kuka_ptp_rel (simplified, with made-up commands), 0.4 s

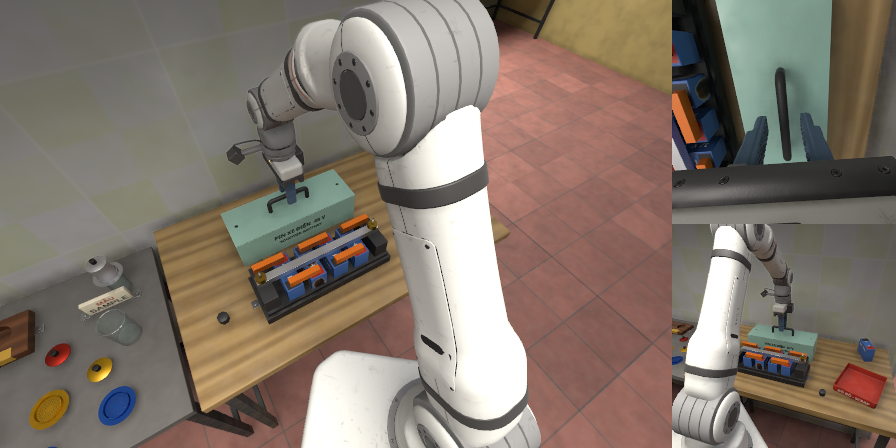R joints -40 28 99 0 53 -89, 476 343 878, 1 0 -100, 78 62 0, 34. Torso joints 387. Base. Head 8 53. Camera -2 161 1410, 60 9 -79, 14 -99 0

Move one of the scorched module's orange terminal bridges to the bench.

PTP_REL {A1 0.18, A2 -4.12, A3 -0.14, A4 0.02, A5 4.24, A6 -0.21}
